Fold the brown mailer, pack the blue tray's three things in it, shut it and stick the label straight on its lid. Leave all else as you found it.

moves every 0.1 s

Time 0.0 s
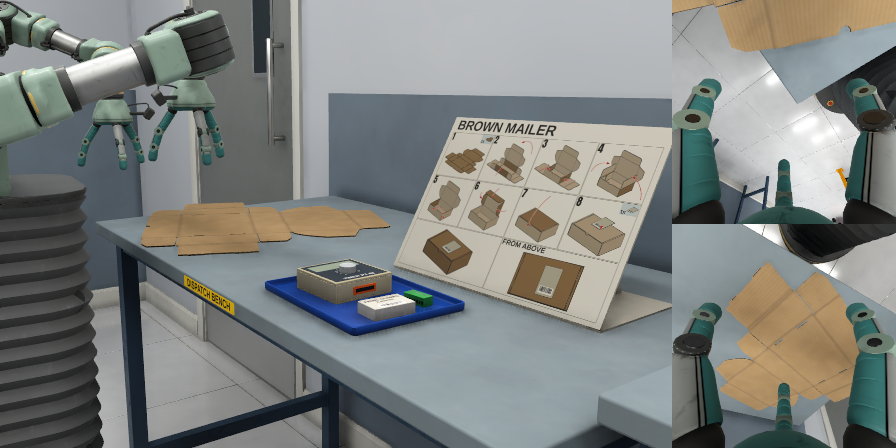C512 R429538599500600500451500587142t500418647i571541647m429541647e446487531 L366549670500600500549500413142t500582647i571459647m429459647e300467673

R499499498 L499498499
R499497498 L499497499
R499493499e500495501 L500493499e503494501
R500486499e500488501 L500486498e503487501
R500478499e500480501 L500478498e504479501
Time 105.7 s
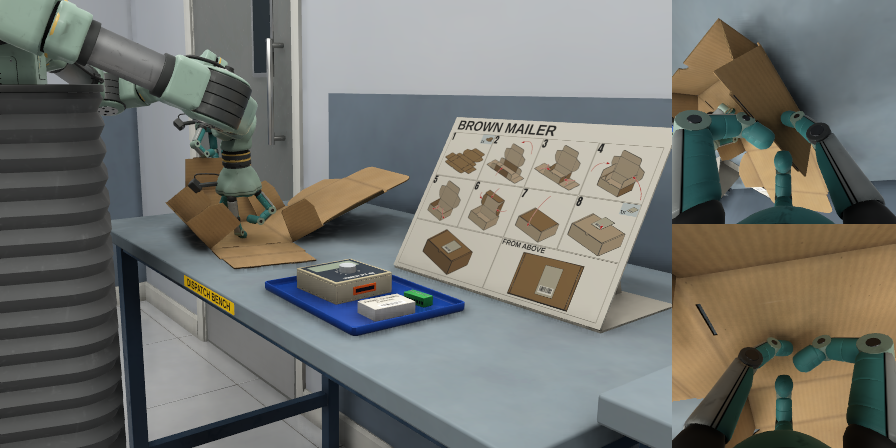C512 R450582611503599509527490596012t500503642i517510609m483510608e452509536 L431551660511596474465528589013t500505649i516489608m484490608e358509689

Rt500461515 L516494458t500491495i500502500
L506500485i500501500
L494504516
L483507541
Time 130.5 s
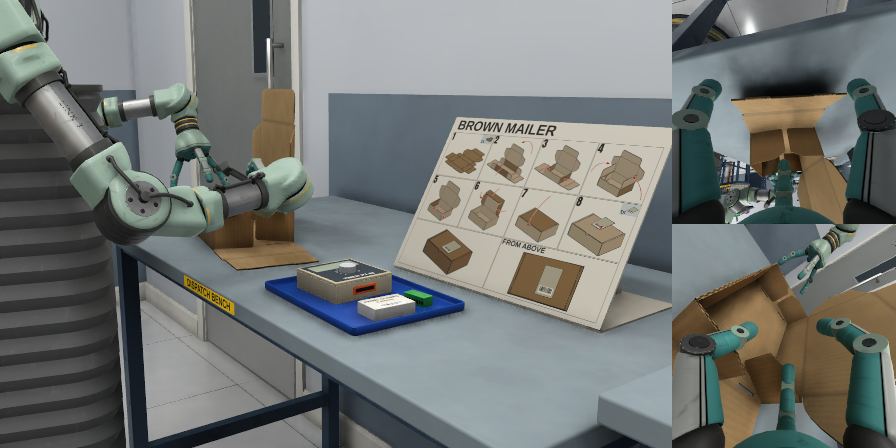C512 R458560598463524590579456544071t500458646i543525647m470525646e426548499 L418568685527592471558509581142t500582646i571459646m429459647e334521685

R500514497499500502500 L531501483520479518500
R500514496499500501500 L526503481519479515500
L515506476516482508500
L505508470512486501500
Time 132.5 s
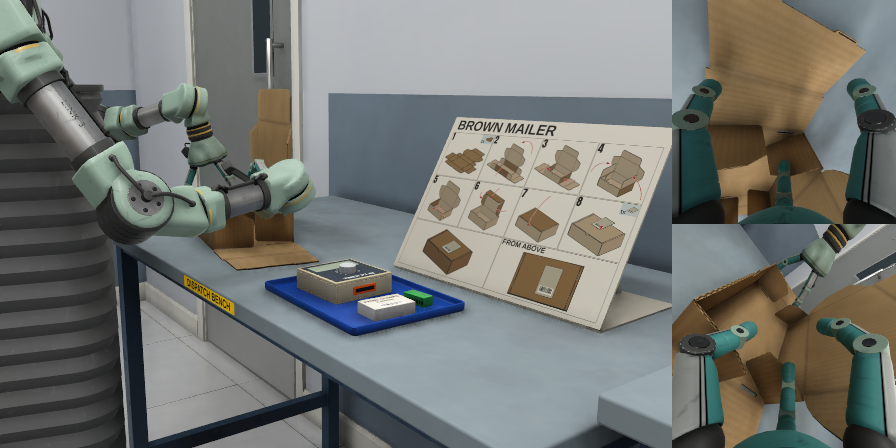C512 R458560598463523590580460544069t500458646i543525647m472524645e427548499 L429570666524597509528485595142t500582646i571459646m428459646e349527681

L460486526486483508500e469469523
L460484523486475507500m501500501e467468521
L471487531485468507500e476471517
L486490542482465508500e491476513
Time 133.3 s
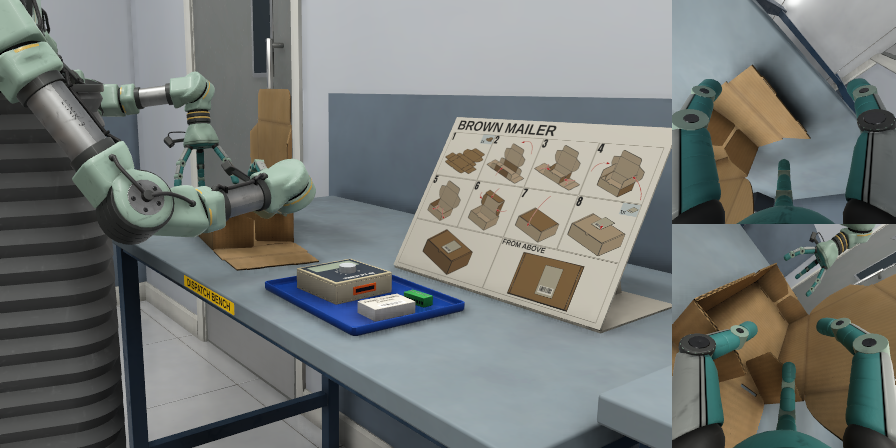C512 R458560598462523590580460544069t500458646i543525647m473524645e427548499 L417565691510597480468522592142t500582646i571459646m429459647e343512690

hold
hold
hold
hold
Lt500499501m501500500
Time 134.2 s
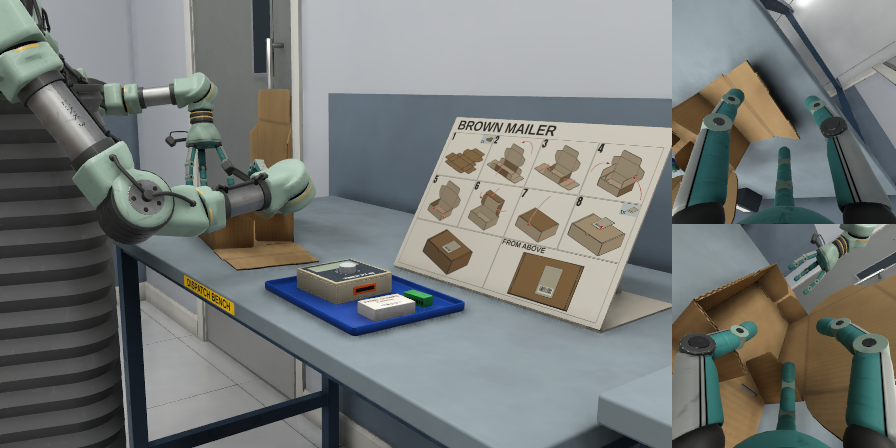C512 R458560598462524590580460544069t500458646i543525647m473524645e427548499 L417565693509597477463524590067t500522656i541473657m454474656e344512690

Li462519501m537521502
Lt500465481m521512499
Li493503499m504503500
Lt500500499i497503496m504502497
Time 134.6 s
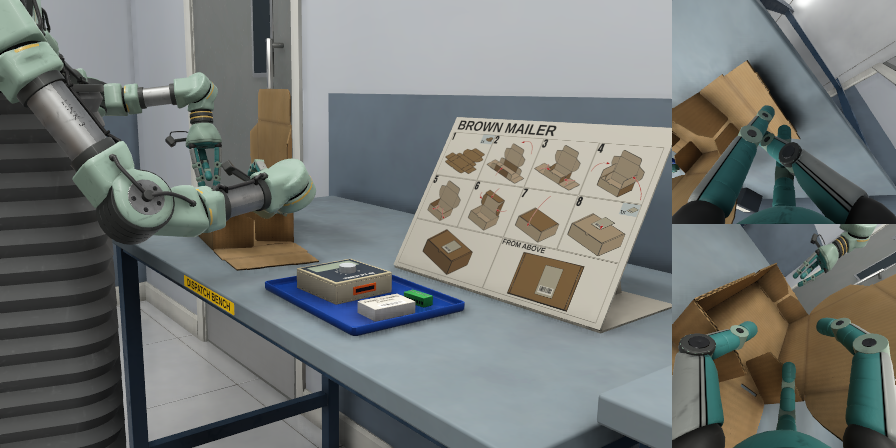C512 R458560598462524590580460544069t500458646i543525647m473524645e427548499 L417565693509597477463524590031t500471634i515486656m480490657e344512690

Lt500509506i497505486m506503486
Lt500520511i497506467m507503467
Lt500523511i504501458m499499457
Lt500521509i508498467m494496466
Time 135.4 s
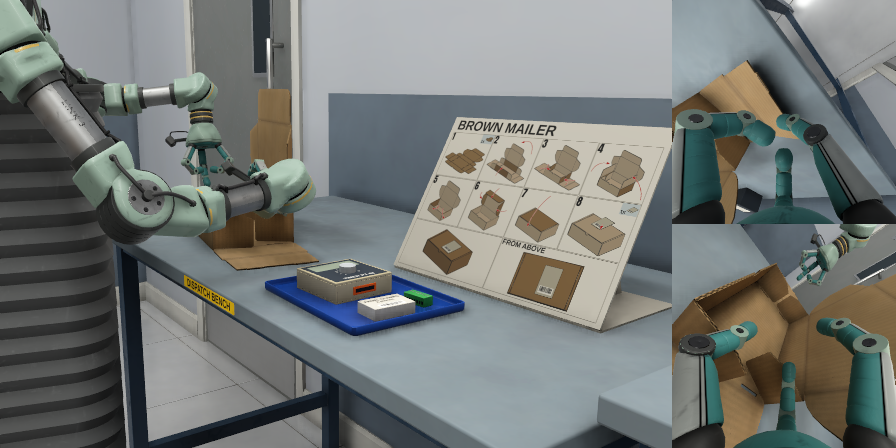C512 R458560598462524590580460544069t500458646i543525647m473524645e427548499 L417565693509597477463524590010t500499647i516491610m483491610e344512690

L501515500
L501531500499500500500m500500499
L502542498497500499500
L502544495496500498500
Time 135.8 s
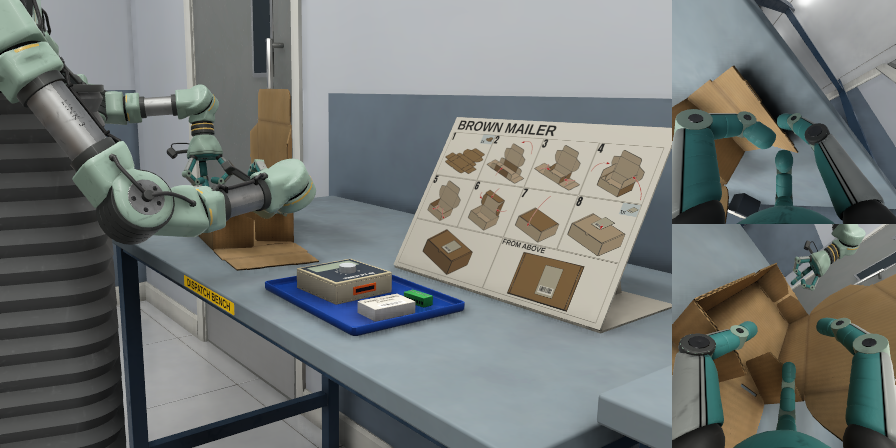C512 R458560598462524590580460544069t500458646i543525647m473524645e427548499 L418574693510596475463526589009t500500646i516491608m483491609e345516688

L505532486496500498500
L509517476
L512504469
L513497468
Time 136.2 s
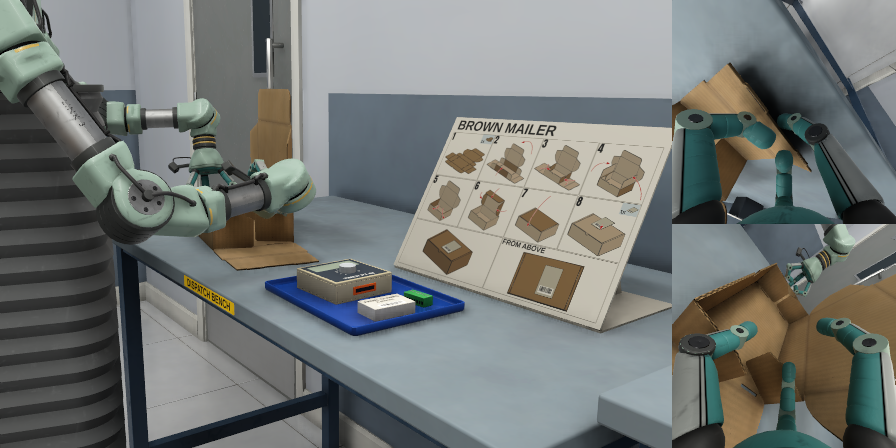C512 R458560598462524590580460544069t500458646i543525647m473524645e427548499 L421580686511596473464529589009t500500646i516491608m483491609e346521685

L510488475
L507479482
L505469487
L505464488e504486508
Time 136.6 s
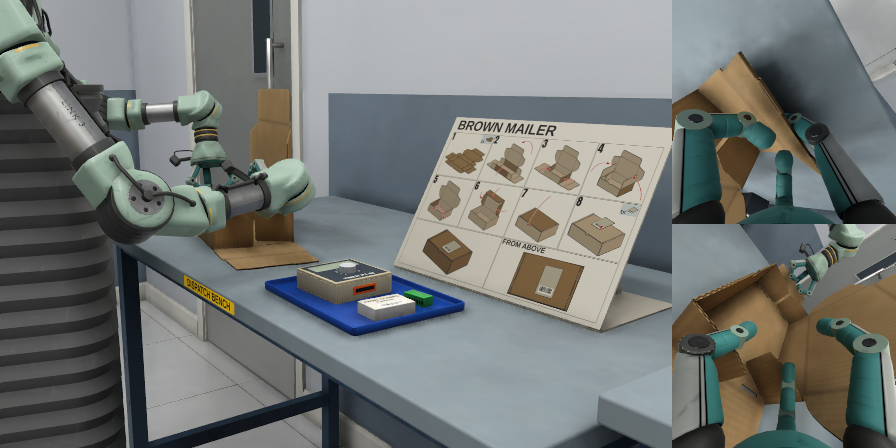C512 R458560598462524590580460544070t500457646i543525647m472524645e427548499 L423574681511596473464529589009t500500647i516491608m483491609e347520685

L506460484e506485508
L509457479e510484508
L511458473e513484507
L513460467e517485505
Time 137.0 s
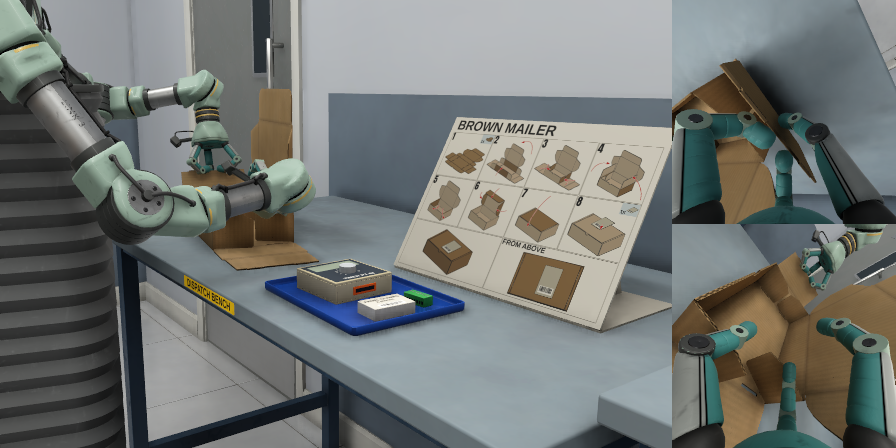C512 R458560598462524590580460544070t500457646i543525647m473524645e427548499 L426561674511596473464529589010t500501647i516491608m483490609e349515688

L515465462e521489502
L516469458
L518476455t500496498
L518481453t500494497
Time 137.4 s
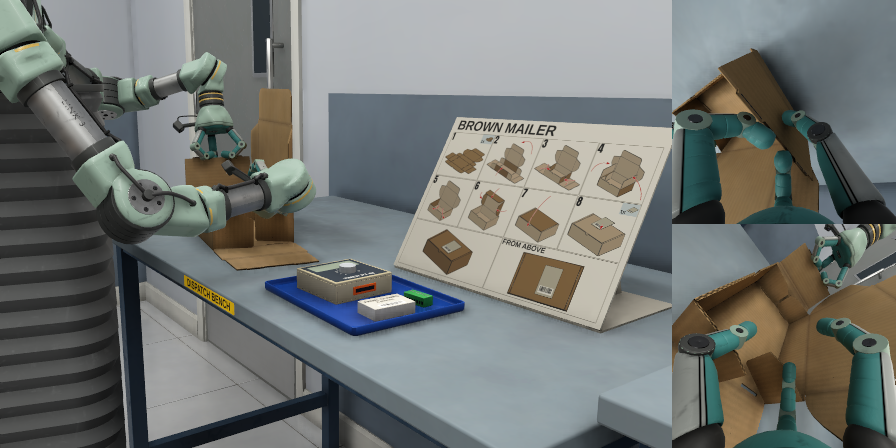C512 R458560598462524590580460544070t500457646i543525647m473524645e427547499 L431552661511596473464529589013t500505649i516490608m484490608e356512688

L519488452t500492496
L517493457t500491496
L507499483t500490495i501501500m500501499
L495504512m500502499e492503501
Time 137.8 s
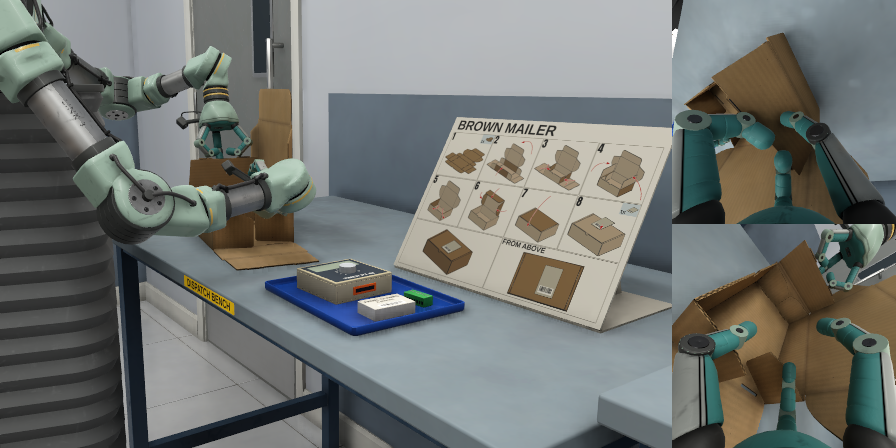C512 R458560598462524590580460544070t500457646i543525647m473524645e427547499 L435550651511596473464529589010t500500647i516490608m483490608e364512686

L485509536500501500500t500490494e476502506
L480510547500503499500e469501507
L477511549501509495500t500498499m500499500e465501507
L475512548502516491500t500503502e462504505
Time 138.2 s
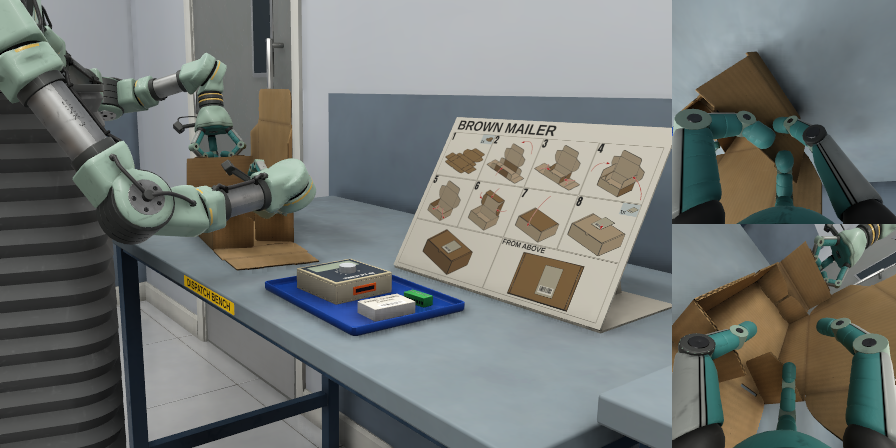C512 R458560598462524590580460544070t500457646i543525647m473524645e427547499 L429553665512595472469530590013t500494643i517491608m484491608e356512688

L475513544503523488500t500505503e461507502
L475513541503527486500t500505503e463508500
L476513539503529485500e466508498
L476513538503530485500e469509496
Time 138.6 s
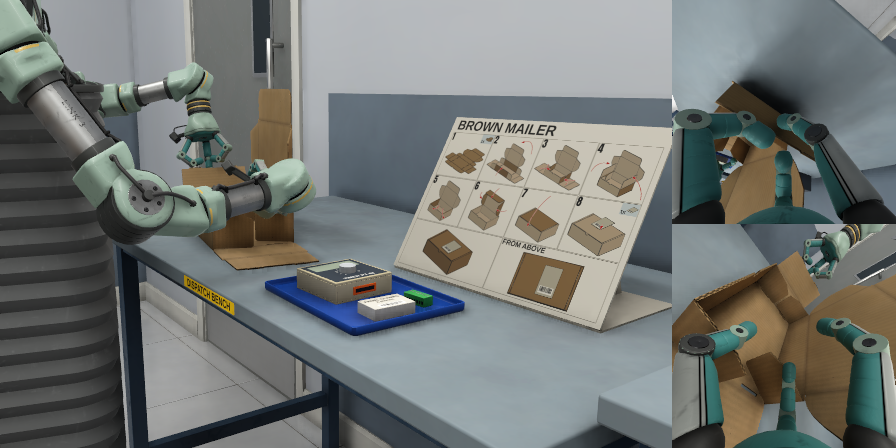C512 R458560598462524590580460544070t500457646i543525647m472524645e427548499 L421558678518594471501530595010t500499646i517491608m484490608e343514689

L476513537504530484500e473510495
L476513537504530484500e477511494
L476513537504530484500
L476513537504531485500
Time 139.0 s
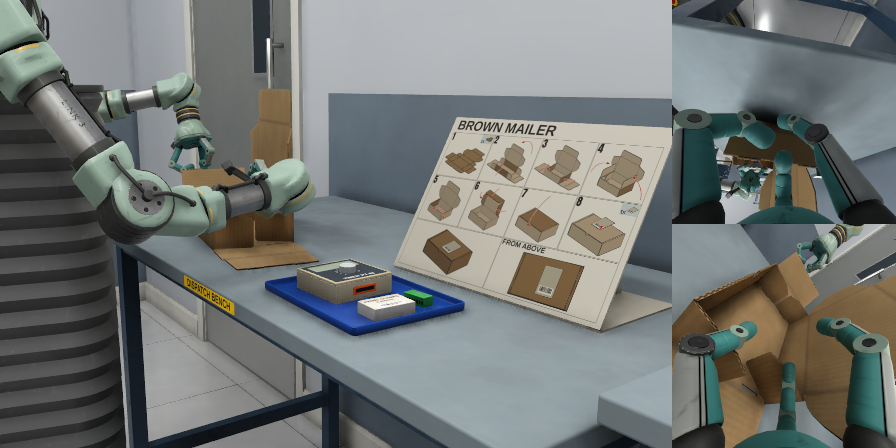C512 R458560598462524590580460544070t500457646i543525647m472524645e427548499 L414562691524591467537523590010t500499647i517491608m484490608e335517687

L477514538504531485500
L478513535503529485500
L484510525502521489500
hold
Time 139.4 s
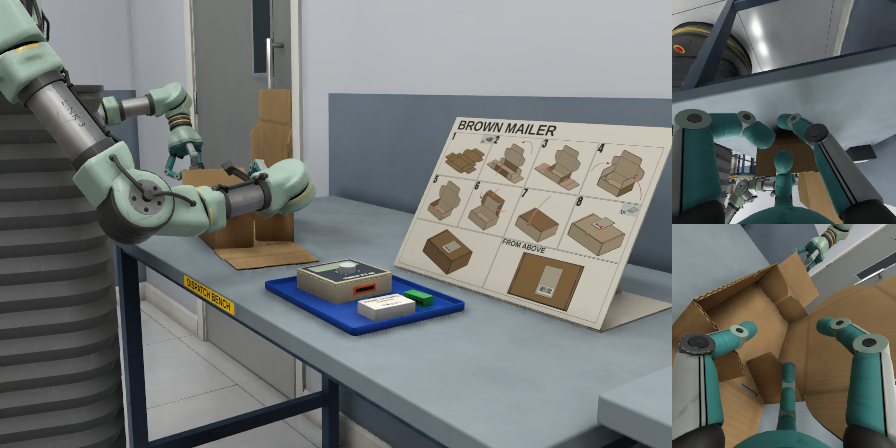C512 R458560598462524590580460544070t500457646i543525647m472524645e427548499 L407566701527588462563513576010t500499647i517491608m484490608e333520686

hold
hold
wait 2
L500499499t500501501i500500501m500500501
Lt500513504i503498511m497499511
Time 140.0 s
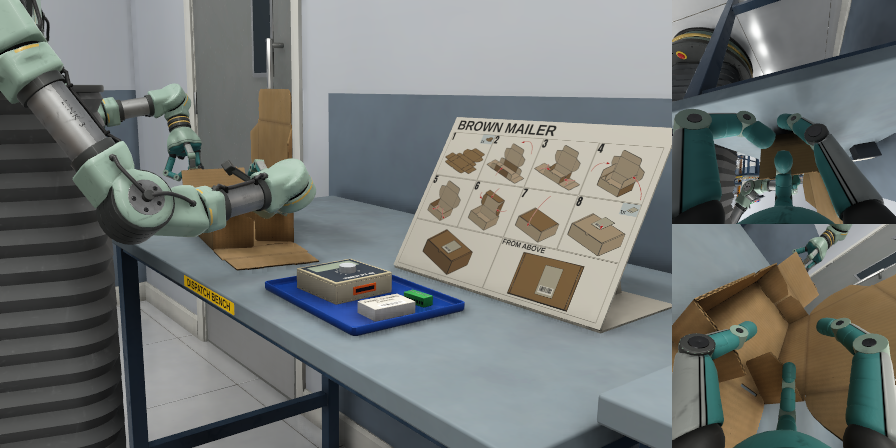C512 R458560598462524590580460544070t500457646i543525647m472524645e427548499 L407566702527588462565512575010t500500647i517491608m484490608e333520685

Lt500533508i517490531m483490531
Lt500563505i540477538m460477538
Lt500567497i548472527m451472527
Lt500549493i536479510m464479510
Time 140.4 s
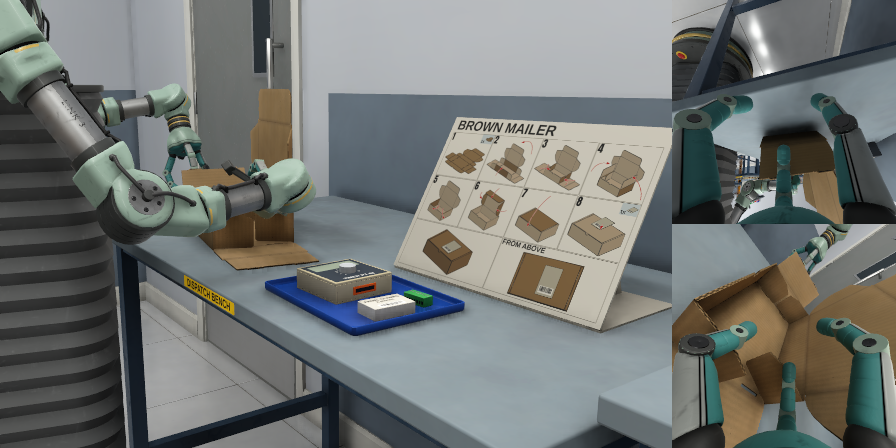C512 R458560598462524590580460544070t500457646i543525647m472524645e427548499 L407567702527588462565512575099t500557654i550471647m450471647e333520685

Lt500525492
Li508495498m492496498
hold
L501499498
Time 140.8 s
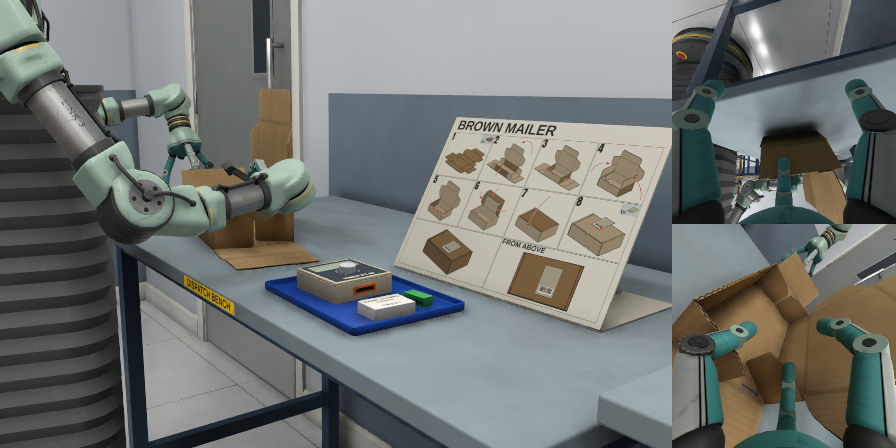C512 R458560598462524590580460544070t500457646i543525647m472524645e427548499 L407566702527588462565512575142t500581647i569460647m431460647e333520685

L504503490500501498500t500501500
L508508481499501496500
L512512474498501495500
L513513473498500494500e500523484
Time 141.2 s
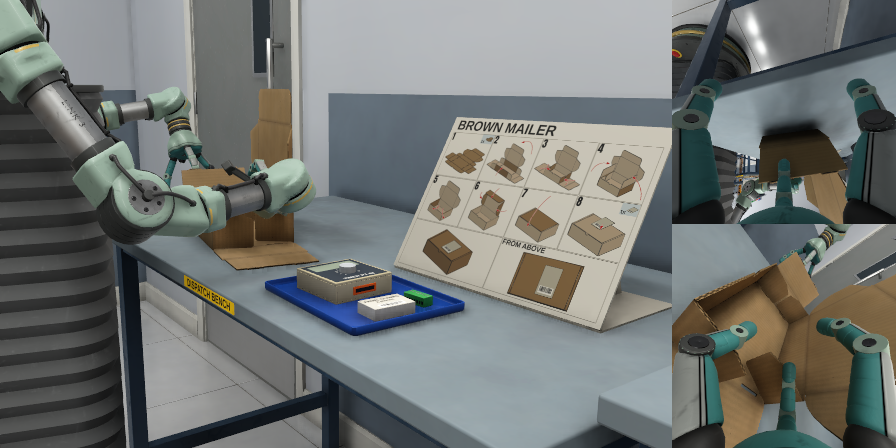C512 R458560598462524590580460544070t500457646i543525647m472524645e427548499 L409569697530587461566511574142t500582647i570459646m430460646e332523683

L510509479498500496500
hold
hold
hold
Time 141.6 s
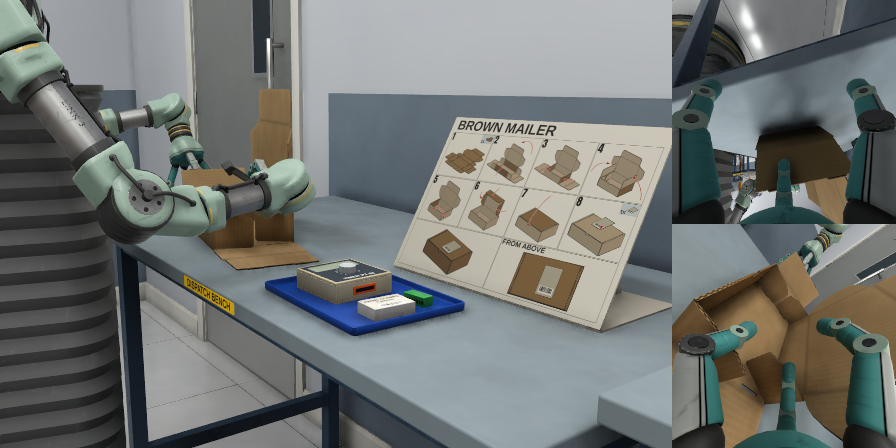C512 R458560598462524590580460544070t500457646i543525647m472524645e427548499 L411571692533585459567510574142t500582647i570459646m430460646e332527680

hold
L504491490t500495500i496502500m504502500
L507483481t500487500i489506500m511506500
L510477473
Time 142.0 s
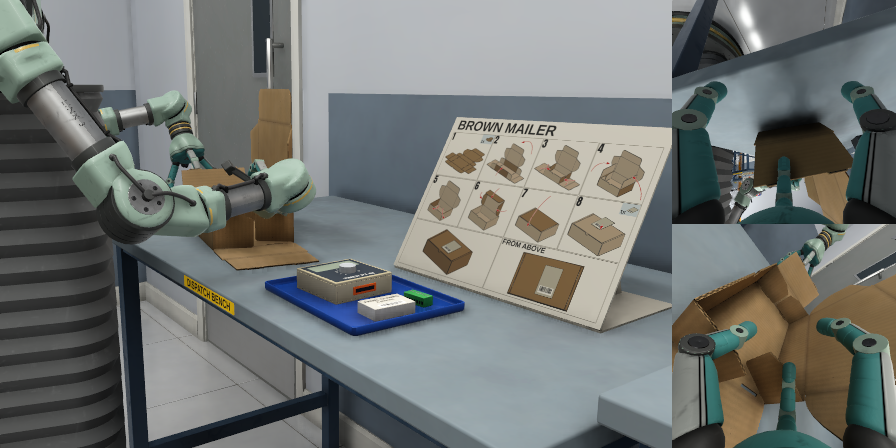C512 R458560598462524590580460544070t500457646i543525647m472524645e427548499 L413568689533585459567510574130t500574647i563463647m437464647e332527681

L511477470t500490500i490506500m510506500
L512479467t500494500i490506500m510506500
L513481466t500495500i490506500m510506500
L514483465t500495500i490506500m510506500e507502499
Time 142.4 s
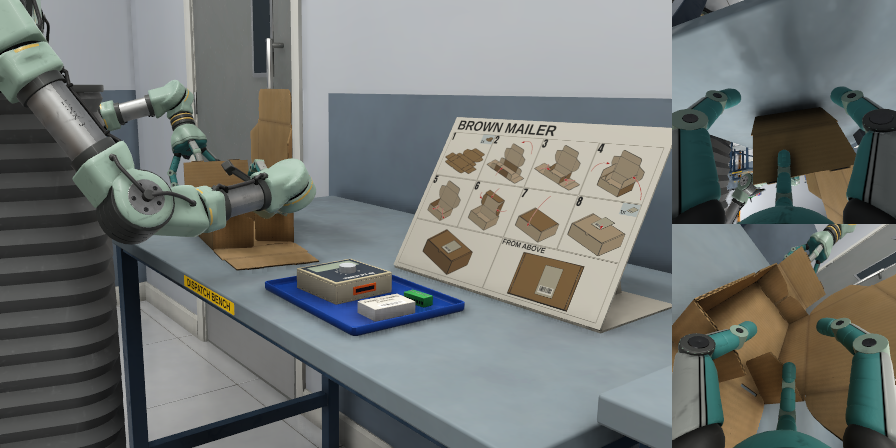C512 R458560598462524590580460544070t500457646i543525647m472524645e427548499 L416562679533585460567510574106t500565647i552470647m449471647e332525682

L514485464t500494500i490506500m510506500
L514488464t500492500i490506500m510506500
L514491464t500491500i490506500m510506500
L513494466t500491500i491505500m504502500
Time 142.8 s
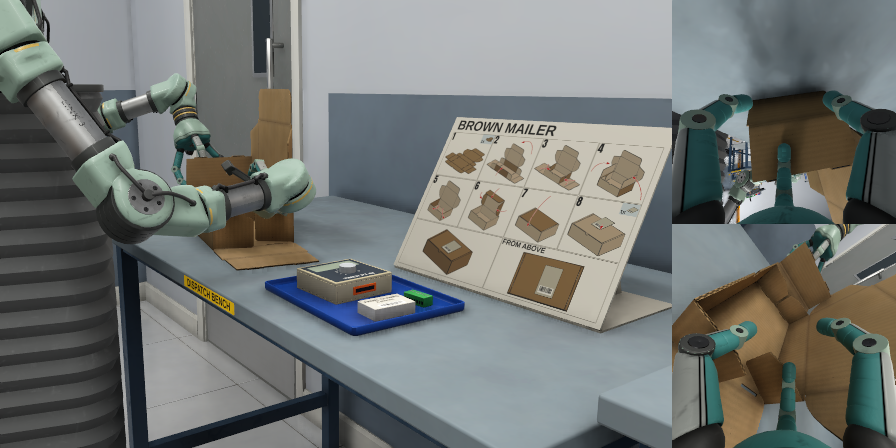C512 R458560598462524590580460544070t500457646i543525647m472524645e427547499 L421558668533585459566510574082t500555647i540477647m460477647e334526681

L512497469t500491500i496502500m504502500
L511499472t500491500i497502500m503502500
L510501474t500490500e511510493
L509502477t500495499i491505498m508505498e511511492
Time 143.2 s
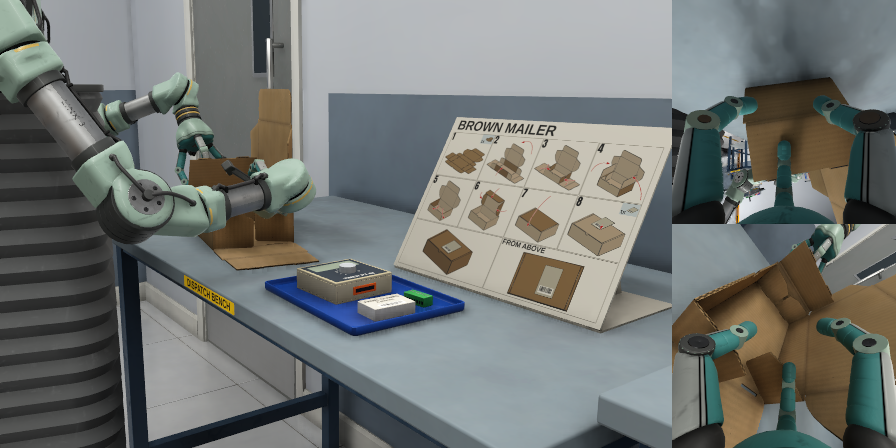C512 R458560598462524590580460544070t500457646i543525647m472524645e427547499 L424558659533585459567510574069t500544647i536479647m464480647e338528680

L508504479t500487497i481511494m519511494
L507506482t500482496i476514492m523513492
L506507483t500500501i506496502m493495502
L505508486t500507502i514492504m482489505
